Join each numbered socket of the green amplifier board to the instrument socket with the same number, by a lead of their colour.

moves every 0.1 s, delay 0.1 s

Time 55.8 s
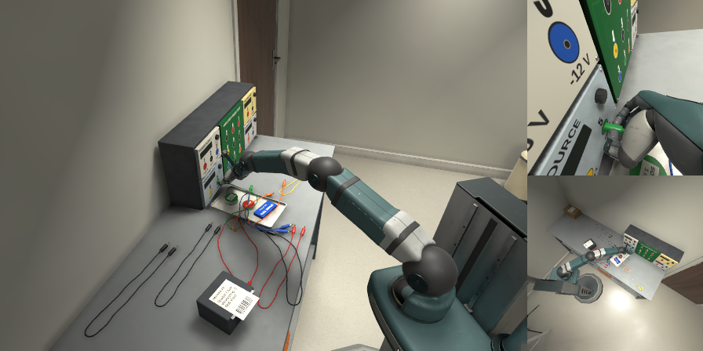C536 R455705520426567494529540587001t517535606i518557608m507545563e542630433

R500500500t500496501i500503500
R502499499t500494502i499505500
R505498499t500493500i499508499m500499505
R511492499500501500500t500498500i499506499m500499506
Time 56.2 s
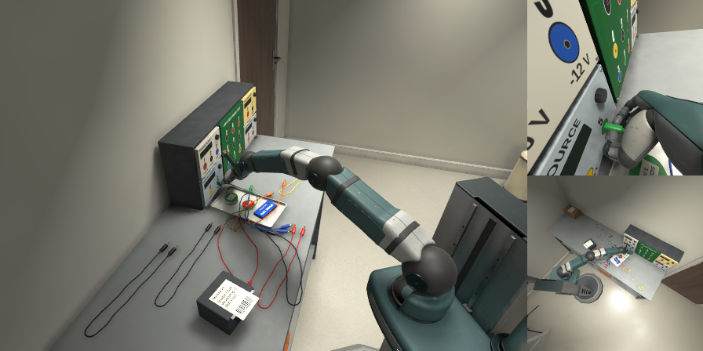C536 R455704519426567494529540587006t517531606i518560609m507545563e542629433

R517486499500502500500i500503499m500500506
R522480496500502500500m500500506
R526478494500501499500t500499500m500499505
R536476493504495494500t500499500m500499504
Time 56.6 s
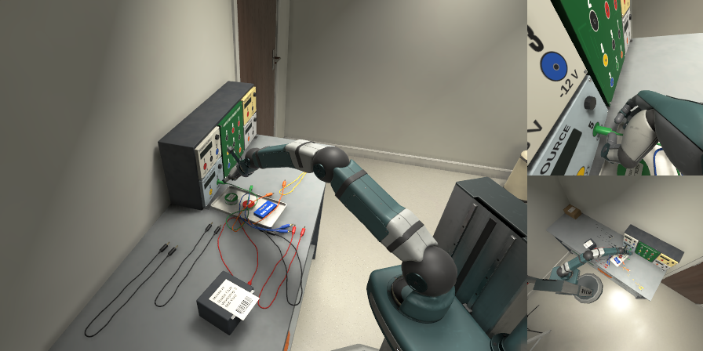C536 R462699519426567496531540586011t517529606i518565608m507544570e546620431

R543477493508488490500
R545480494512483486500
R544483495514479483500
R543485497514477481500
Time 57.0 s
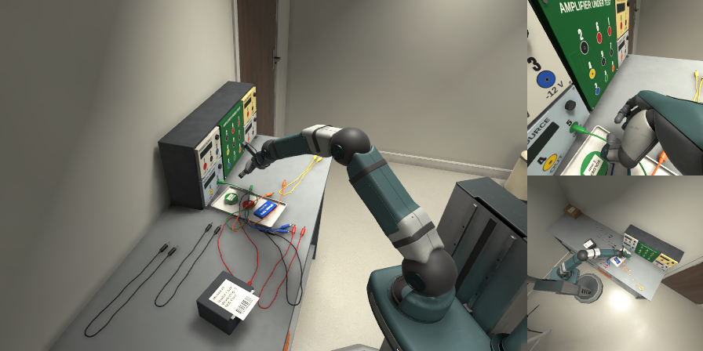C536 R480690516436577494522525594011t517528606i518565607m507543574e555603427

R541486497513478481500
R538488497512480482500
R533490497510482484500
R524492498508487488500
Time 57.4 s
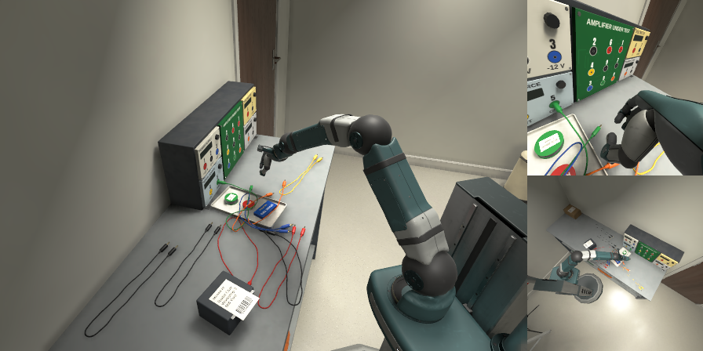C536 R499684514462592495494503600011t517528606i518565607m507543574e564593422

R516495499505491492500
R508498499
R503500500500499498500
hold
